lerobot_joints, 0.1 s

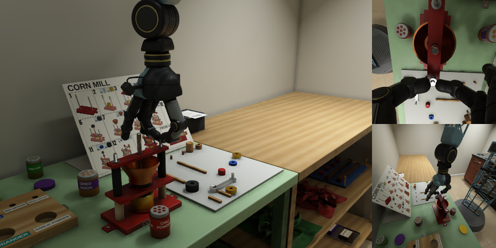R joints 18 53 6 106 -14 22 21, 672 -141 168, 0 0 -100, 93 -37 0, 7, tips 0 -18 158, 30 100 174, 0 12 159, -30 100 174. Torso joints 810. Camera 320 546 431, 37 -89 -28, -92 -38 -1
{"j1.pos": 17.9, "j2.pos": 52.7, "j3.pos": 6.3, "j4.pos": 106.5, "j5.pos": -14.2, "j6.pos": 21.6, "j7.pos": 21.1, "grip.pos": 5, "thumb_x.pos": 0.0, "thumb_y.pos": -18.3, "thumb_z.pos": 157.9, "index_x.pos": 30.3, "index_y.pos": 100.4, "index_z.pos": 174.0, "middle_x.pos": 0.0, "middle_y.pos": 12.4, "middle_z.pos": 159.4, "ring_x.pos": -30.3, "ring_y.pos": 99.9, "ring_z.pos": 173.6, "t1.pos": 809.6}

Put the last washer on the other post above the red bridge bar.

{"j1.pos": 17.6, "j2.pos": 54.2, "j3.pos": 5.9, "j4.pos": 105.9, "j5.pos": -14.3, "j6.pos": 20.7, "j7.pos": 21.1, "grip.pos": 0, "thumb_x.pos": 0.0, "thumb_y.pos": -15.4, "thumb_z.pos": 156.5, "index_x.pos": 30.3, "index_y.pos": 100.1, "index_z.pos": 174.2, "middle_x.pos": 0.0, "middle_y.pos": 8.8, "middle_z.pos": 157.8, "ring_x.pos": -30.3, "ring_y.pos": 99.5, "ring_z.pos": 173.8, "t1.pos": 809.6}
